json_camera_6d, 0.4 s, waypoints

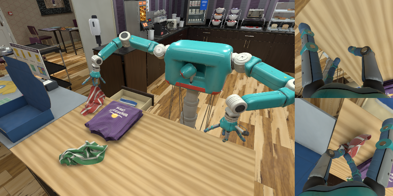R -452 -113 1320, -25 87 43, 64 48 -60, 1, tips 0 -5 122, 96 0 108, 0 9 122, -96 0 109. L 404 205 819, 2 83 55, -34 53 -78, 33, tips 0 23 123, 91 0 113, 0 -23 123, -96 0 108. Base. Camera 1590, -2 -83 -55
{"right": {"position": [-0.452, -0.113, 1.320], "rotation": [0.729, -0.123, 0.673, 0.637, 0.482, -0.602], "gripper": 0.001, "thumb": [0.000, -0.005, 0.122], "index": [0.096, 0.000, 0.108], "middle": [0.000, 0.009, 0.122], "ring": [-0.096, 0.000, 0.109]}, "left": {"position": [0.404, 0.205, 0.819], "rotation": [0.942, 0.170, -0.291, -0.336, 0.527, -0.781], "gripper": 0.033, "thumb": [0.000, 0.023, 0.123], "index": [0.091, 0.000, 0.113], "middle": [0.000, -0.023, 0.123], "ring": [-0.096, 0.000, 0.108]}, "base": [0.000, 0.000, 0.000]}

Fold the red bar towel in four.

{"right": {"position": [-0.454, -0.165, 1.261], "rotation": [0.642, -0.159, 0.750, 0.709, 0.496, -0.502], "gripper": 0.000, "thumb": [0.000, 0.000, 0.119], "index": [0.096, 0.000, 0.109], "middle": [0.000, 0.000, 0.118], "ring": [-0.096, 0.000, 0.109]}, "left": {"position": [0.404, 0.205, 0.819], "rotation": [0.942, 0.170, -0.290, -0.336, 0.527, -0.781], "gripper": 0.032, "thumb": [0.000, 0.023, 0.123], "index": [0.095, 0.000, 0.110], "middle": [0.000, -0.023, 0.123], "ring": [-0.096, 0.000, 0.108]}, "base": [0.000, 0.000, -0.001]}
